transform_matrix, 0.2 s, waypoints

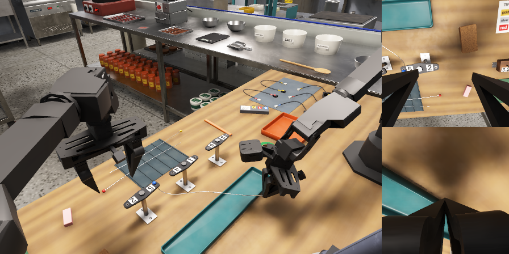R 203 -75 45, 20 23 -95, -75 67 0, 0. L 349 232 201, 2 2 -100, 5 100 2, 66. Camera -33 340 559, 65 -52 -56, -64 -76 -4
right matrix: -0.636 -0.746 0.197 0.203 -0.710 0.666 0.228 -0.075 -0.301 0.005 -0.954 0.045; gripper: 0.000
left matrix: -0.999 0.049 0.021 0.349 0.049 0.999 0.024 0.232 -0.020 0.025 -0.999 0.201; gripper: 0.066

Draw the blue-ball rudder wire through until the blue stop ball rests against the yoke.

right matrix: -0.637 -0.745 0.197 0.206 -0.710 0.667 0.226 -0.072 -0.300 0.004 -0.954 0.044
left matrix: -0.999 0.048 0.021 0.349 0.048 0.999 0.023 0.232 -0.019 0.024 -1.000 0.201
